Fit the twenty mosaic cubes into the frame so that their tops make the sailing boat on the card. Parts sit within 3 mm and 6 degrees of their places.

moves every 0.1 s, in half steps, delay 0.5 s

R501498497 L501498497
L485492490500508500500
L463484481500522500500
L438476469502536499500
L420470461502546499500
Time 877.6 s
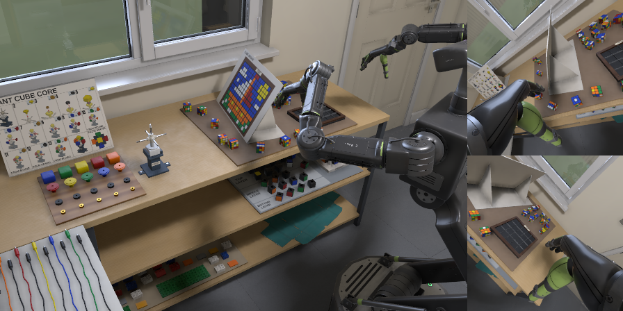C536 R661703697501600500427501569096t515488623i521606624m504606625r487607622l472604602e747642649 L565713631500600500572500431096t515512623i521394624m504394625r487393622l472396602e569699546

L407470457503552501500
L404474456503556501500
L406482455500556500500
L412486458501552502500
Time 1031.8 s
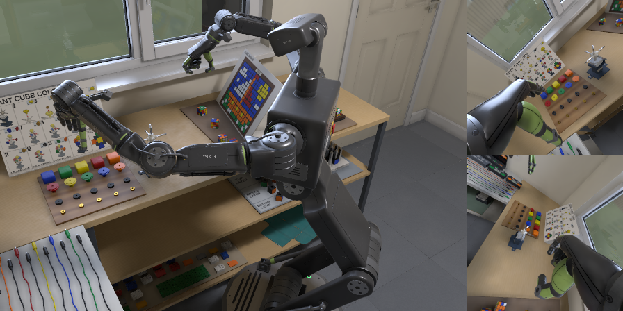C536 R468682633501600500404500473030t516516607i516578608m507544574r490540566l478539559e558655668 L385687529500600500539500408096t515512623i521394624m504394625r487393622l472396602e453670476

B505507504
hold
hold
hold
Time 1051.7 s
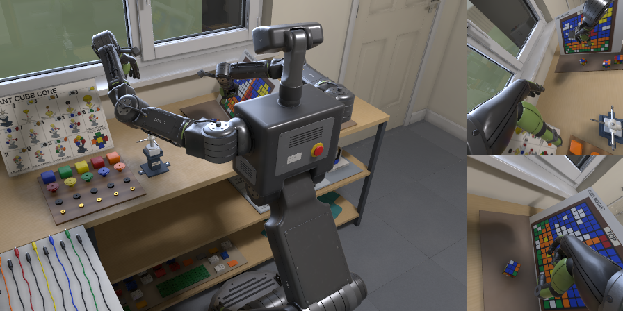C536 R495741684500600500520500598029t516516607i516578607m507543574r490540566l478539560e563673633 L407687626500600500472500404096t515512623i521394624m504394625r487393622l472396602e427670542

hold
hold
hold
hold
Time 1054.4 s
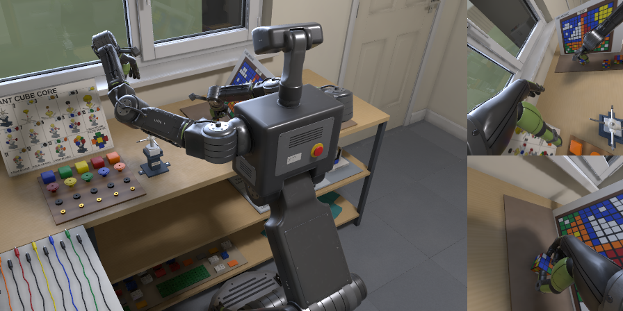C536 R486764683500600499513501599018t517524607i517571608m507543574r490540566l478539560e546690622 L407687626500600500472500404096t515512623i521394624m504394625r487393622l472396602e427671542

R517414484498502501500m500500497r500500497l500500498
R535424468498508501500m500500497r500500497l500500498
R557442445500514500500
R575456428500518500500m500500497r500501498l500501498
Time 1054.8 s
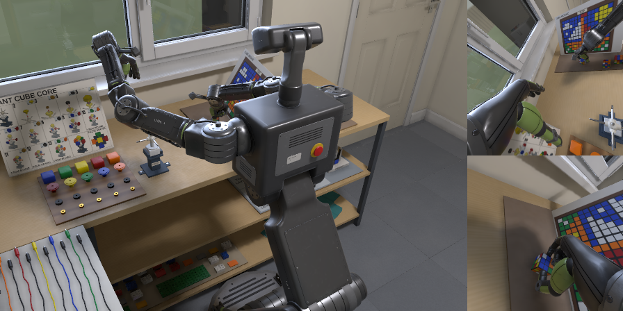C536 R486761684500600499513501599018t517524606i517570607m507543570r490540563l479539556e547690622 L407687626500600500472500404096t515512623i521394624m504394625r487393622l472396602e427671542

R585458421498520501500e578468524
R590458418497522499500e575468517
R595458415499524498500m500501499r500501498l500501499e570474513
R596458417499524498500e568476505
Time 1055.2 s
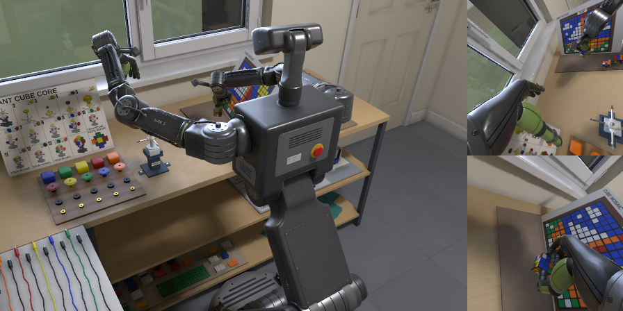C536 R491745679499600500517501599018t517524607i517570607m507543566r490540559l479540554e557678630 L407687626500600500472500404096t515512623i521394624m504394625r487393622l472396602e427671542

R600460424497524499500e564480502
R604462431496524497500m500501499r499502499l500501499e567468498
R612462443498526496500e573444493
R620466461499526498500e579436483
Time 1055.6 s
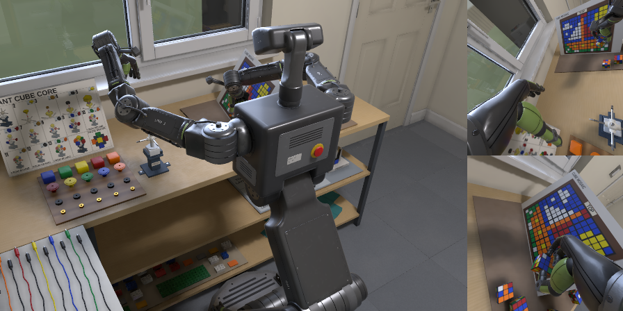C536 R509736661499600500532500595018t517524607i517570607m507544564r490541558l479541552e575671636 L408687626500600500471500404096t515512623i521394624m504394625r487393622l472396602e427671542

R623476489497526499500e593458475
R624486520497526499500e608490470
R618494551499524498500e608510465
R610502571499522498500e591516463
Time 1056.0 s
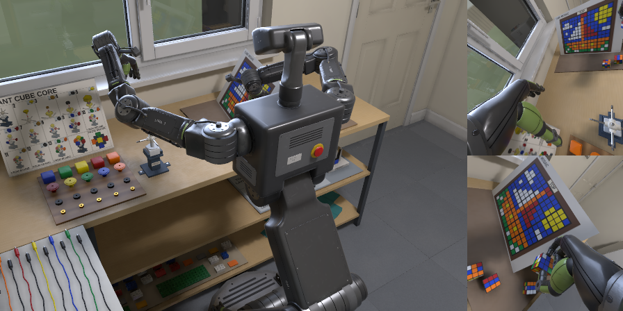C536 R532728646499600500548500587018t517524607i517570607m507545563r490543556l478542551e591665636 L408687626500600500471500404096t515512623i521394624m504394625r487393622l472396602e427671543

R599508584499520498500
R587512592501518497500
R581522597501518497500
R573534599502518499500
